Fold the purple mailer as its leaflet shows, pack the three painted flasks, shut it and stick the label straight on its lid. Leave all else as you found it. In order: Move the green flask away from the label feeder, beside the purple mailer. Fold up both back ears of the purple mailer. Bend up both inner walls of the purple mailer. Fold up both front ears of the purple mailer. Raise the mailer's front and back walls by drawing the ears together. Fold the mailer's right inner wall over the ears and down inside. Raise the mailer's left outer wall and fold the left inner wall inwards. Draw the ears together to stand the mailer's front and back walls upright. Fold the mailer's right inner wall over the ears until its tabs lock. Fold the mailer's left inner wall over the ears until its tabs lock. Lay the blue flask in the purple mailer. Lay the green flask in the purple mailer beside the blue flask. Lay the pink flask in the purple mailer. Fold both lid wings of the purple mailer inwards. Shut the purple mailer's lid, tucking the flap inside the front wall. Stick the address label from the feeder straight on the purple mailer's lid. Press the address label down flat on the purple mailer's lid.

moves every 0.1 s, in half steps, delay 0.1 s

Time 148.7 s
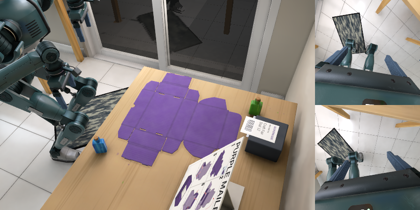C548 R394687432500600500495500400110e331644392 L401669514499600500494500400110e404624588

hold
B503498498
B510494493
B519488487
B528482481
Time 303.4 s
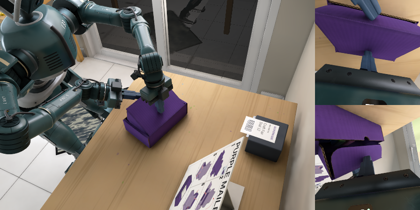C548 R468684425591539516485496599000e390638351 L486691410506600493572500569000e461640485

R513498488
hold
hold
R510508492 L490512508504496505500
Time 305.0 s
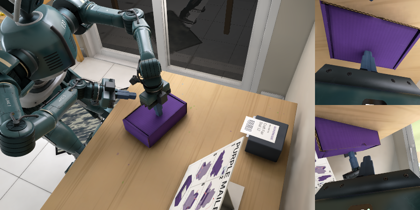C548 R460686428591538514486496599000e391642352 L484698412505600495569500572000e463644487

R498492496
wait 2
L500512500
hold
R502502499
R502504499
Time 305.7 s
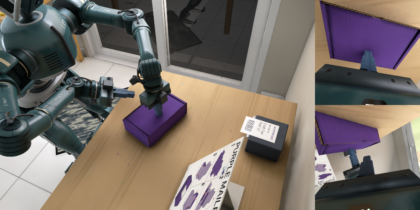C548 R460684428591538514486496599000e389640351 L484698412505600495569500572000e462644487

hold
hold
hold
R498494464514506518500 L500496500
R493488429528512536500e410446463 L504478500498496501510
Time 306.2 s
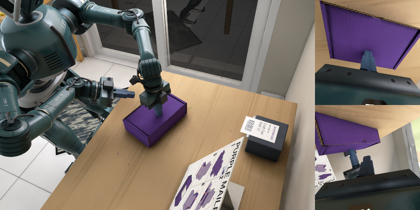C548 R460685428591538514486496599000e389641351 L484698412505600495569500572000e462644487

R488482418533516543500 L531462507482482499508
R487484421532516545500 L562458514468464500513
R491484424529518544500 L578472518458456504500
R490484422528522543500e443476493 L580486515455454507513
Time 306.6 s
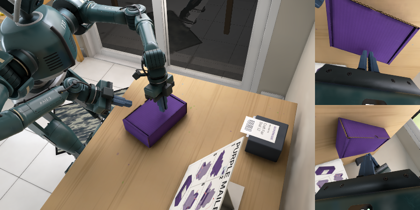C548 R458682411578561517501472596000e370629345 L490691414506598484558509581007e466642494

R488486423527524545500e462490496 L580494517454454510500
R488488423525524546500 L583496518452456515507
R486486424523526547500 L583498518452458520500
R485486422521528547500 L583498518453458521506
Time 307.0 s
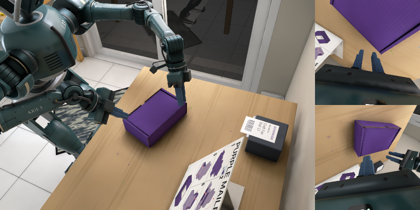C548 R456678394558579519529458586000e360626344 L508689417510588454526543587027e471648510

R486486424519528546500 L580498517452460524500
R488486427516528543500e525482509 L578498516454466525500
R494490453508518529500 L552500511470478517500
R497496482503508512500 L519500505488492507500
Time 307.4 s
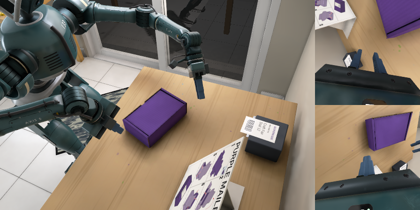C548 R453674377532592522559462571000e363624345 L526688421513568428492573568033e471657518

hold
hold
hold
hold
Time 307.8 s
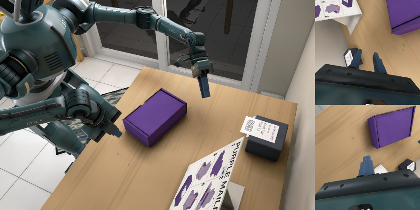C548 R453673375528593523564464568000e364623345 L528688422514565425487576564033e471659518

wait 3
L499502498
hold
L500502500
hold
hold
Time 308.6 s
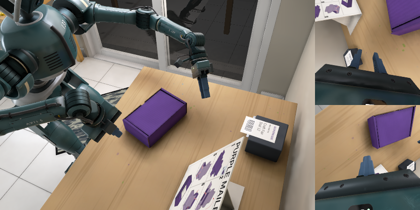C548 R453673375528593523564464568000e364623345 L528689422514565425487576564033e471659518

R501500502 L499500503
R502500506 L501500508500498500500 B501499498
R504500509500498500500 L502500514 B502499496
R507502512500496500500 L501500519500498500500 B502498494
R508500518500496500500 L503500527500496500500 B503497492
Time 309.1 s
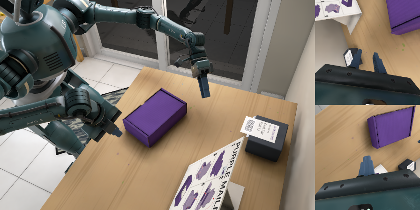C548 R453673375528593523564464568000e364623345 L528688422514565425487576564033e471659519

R509500522500496500500 L503500533500496500500 B504496490
R512500528500496500500 L504500540500496500500 B504495488
R514500531500494500500 L504500544500494500500 B505495487
R514498535500494500500 L504498549500494500500 B506495485
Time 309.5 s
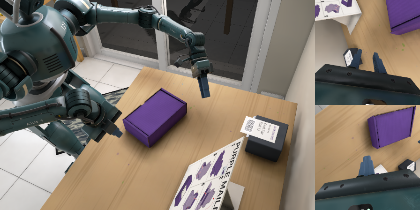C548 R453674375528593522564464568000e364622344 L528689422514565425487576564033e474660521

R518500538500494500500e525488511 L505502555500494500500 B507494483
R517502541500492500500e528486513 L507502561500494500500 B507493482
R517500543500492500500e530488512 L505500564500492500500 B507492481
R521498545500492500500e531490511 L505498567500492500500 B507492480
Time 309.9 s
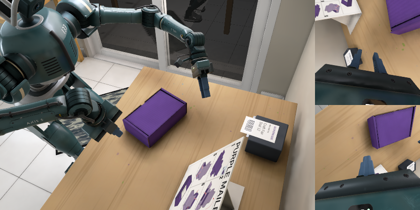C548 R453674375528593522563465569000e365620342 L528689422514565425487576564033e477660524

R522500550500492500500e534490513 L506500571500492500500 B508492478
R521502550500492500500e535492513 L507500574500492500500 B509492477
R521500553500490500500e536492514 L507500577500490500500 B509491477
R522498552502490499500e535490516 L507500578500490500500 B509491477
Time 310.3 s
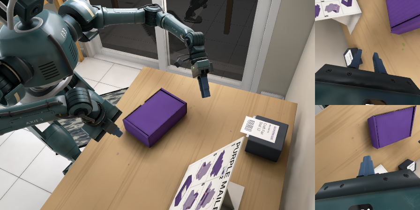C548 R453674375528593522564465568000e366617340 L528689422514565425487576564033e480660526

R523498552502490499500 L506500578501492502500 B509491476
R522500552500490500500 L507500577501492502500 B509491476
R521502553500490500500 L505502576500492500500 B509491477
R522500553500492500500 L507500576500490500500 B508492477
